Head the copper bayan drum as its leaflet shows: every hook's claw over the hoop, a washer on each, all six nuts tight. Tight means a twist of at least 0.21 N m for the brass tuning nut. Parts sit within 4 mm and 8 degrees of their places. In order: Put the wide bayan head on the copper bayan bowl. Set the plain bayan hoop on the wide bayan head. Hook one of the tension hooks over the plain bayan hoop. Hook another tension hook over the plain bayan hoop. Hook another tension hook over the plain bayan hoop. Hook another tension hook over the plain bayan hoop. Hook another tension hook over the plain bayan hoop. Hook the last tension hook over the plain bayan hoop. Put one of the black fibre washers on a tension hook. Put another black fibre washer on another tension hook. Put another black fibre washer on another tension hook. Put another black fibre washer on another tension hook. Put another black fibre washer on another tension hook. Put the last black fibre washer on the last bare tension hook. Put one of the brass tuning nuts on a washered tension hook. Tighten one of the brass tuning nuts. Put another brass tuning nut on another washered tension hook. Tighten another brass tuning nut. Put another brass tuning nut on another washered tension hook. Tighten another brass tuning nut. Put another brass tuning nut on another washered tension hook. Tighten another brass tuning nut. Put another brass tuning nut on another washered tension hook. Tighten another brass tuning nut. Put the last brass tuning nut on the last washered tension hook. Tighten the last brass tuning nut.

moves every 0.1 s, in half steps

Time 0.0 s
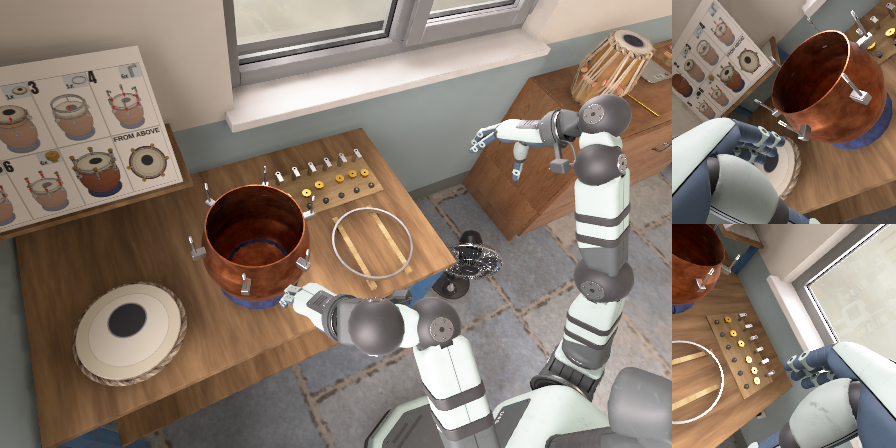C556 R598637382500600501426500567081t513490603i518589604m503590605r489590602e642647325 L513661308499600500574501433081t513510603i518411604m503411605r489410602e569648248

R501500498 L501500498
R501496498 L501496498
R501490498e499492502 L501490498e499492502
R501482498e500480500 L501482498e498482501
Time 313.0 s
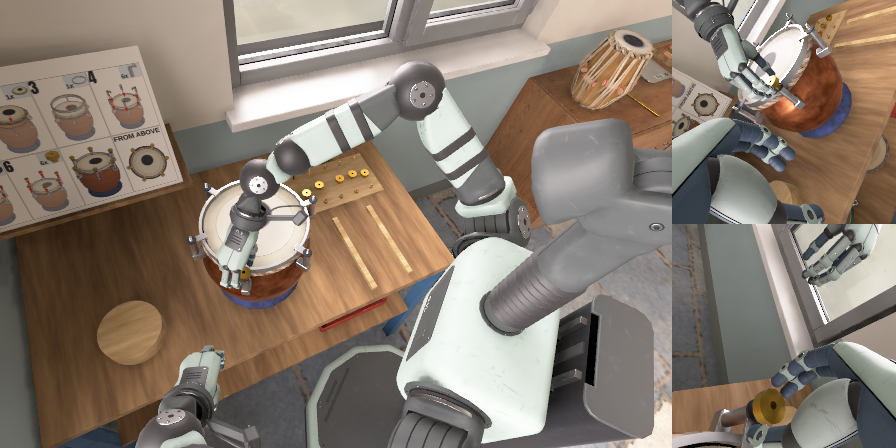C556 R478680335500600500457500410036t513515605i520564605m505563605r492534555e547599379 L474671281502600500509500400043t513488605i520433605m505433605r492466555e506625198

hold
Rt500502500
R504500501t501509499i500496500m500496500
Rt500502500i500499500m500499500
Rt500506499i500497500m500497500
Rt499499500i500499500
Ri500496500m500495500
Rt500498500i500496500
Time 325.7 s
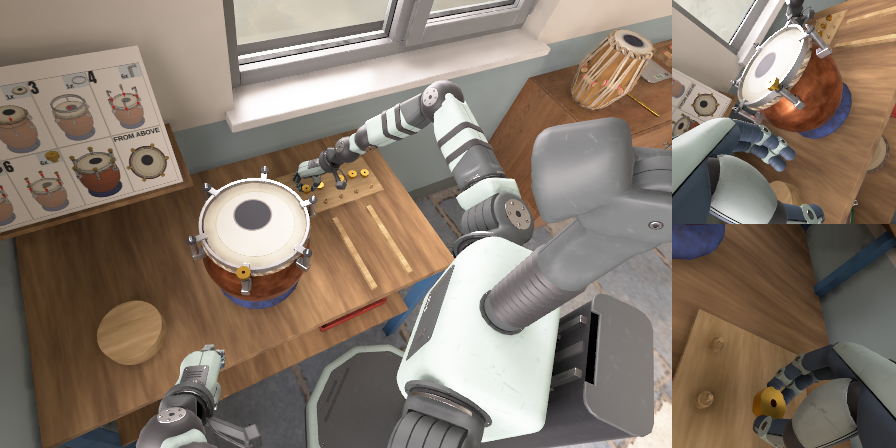C556 R510738436500600500401500511020t512523604i520556605m505555605r492534549e577636420 L474671282502600500509500400043t513488605i520433605m505433605r492466555e506625198

R490436486500502500500t502511497r500501499
R484432479500504500500e513458495
R476416471500506500500
R470400462500508500500
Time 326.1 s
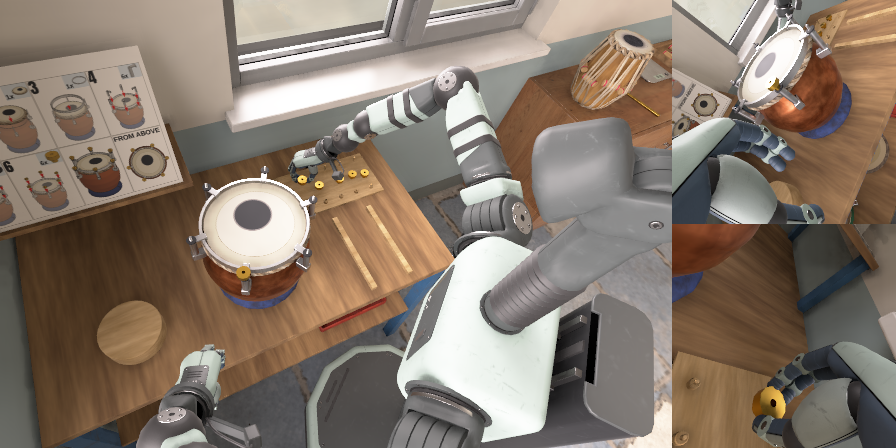C556 R505722431499600500401499514020t513523604i520556605m505555605r492535548e580626419 L474671282502600500509500400043t513488605i520433605m505433605r492466555e506625198

R464388458499508498500t501512497r499501499
R462382456499508498500t501511497
R462378456502508499500t501512497
R461378454502508499500t501511497r500501500
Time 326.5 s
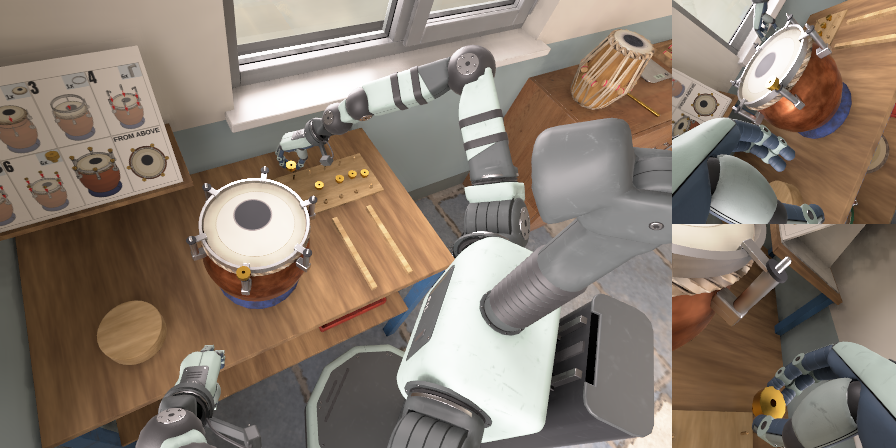C556 R496696421500600501402499521020t513523604i520556605m505555605r491536547e580610412 L474671281502600500509500400043t513488605i520433605m505433605r492466555e506625198

R461382454500510500500e487442458
R462388456500510500500
R465402460500508500500
R467422461499506498500
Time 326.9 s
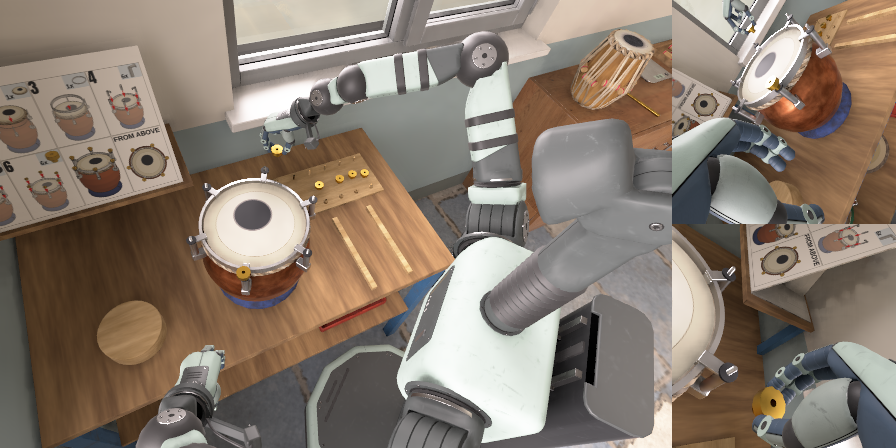C556 R488674412500600501404499527020t513523604i520556605m505555605r491536547e578598403 L474671281502600500509500400043t513488605i520433605m505433605r492466555e506625198

R468456463499506498500
R469490467500504500500
R480514480
R492522492501502502500
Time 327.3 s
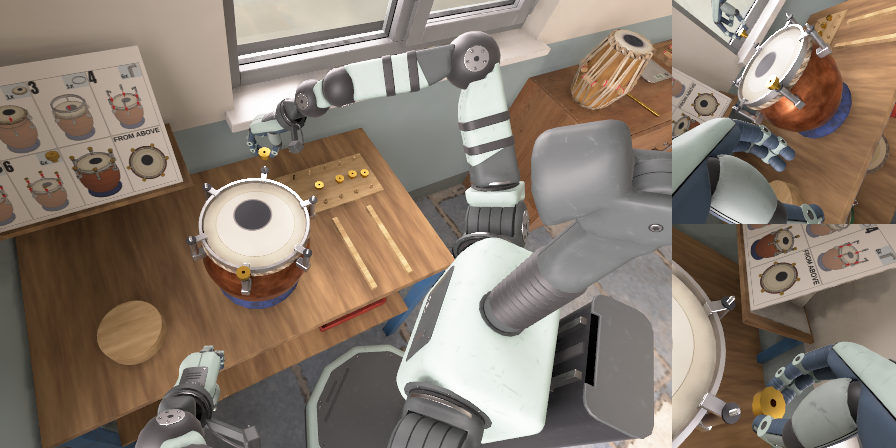C556 R482672406500600501404500530020t513523604i520556605m505555605r491536547e571595397 L474671281502600500509500400043t513488605i520433605m505433605r492466555e506625198

R499516498
hold
R504500499
hold
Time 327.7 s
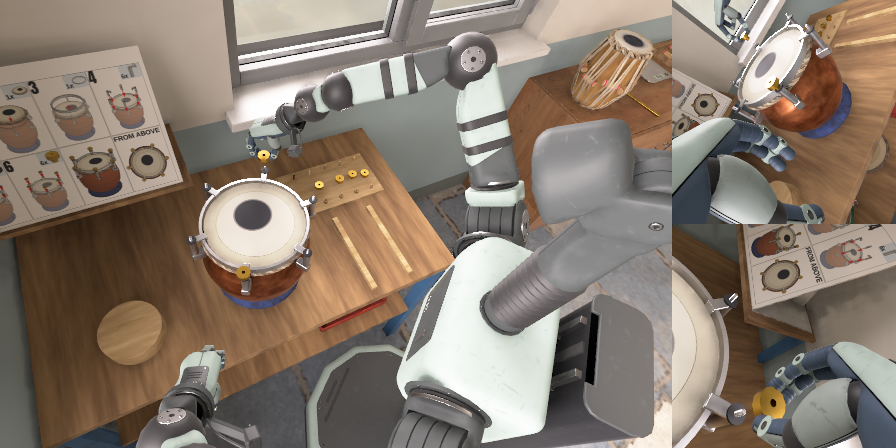C556 R482674406500600501405499530020t513523604i520556605m505555605r491536547e570596398 L474671281502600500509500400043t513488605i520433605m505433605r492466555e506625198

hold
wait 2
R504500501
hold
hold
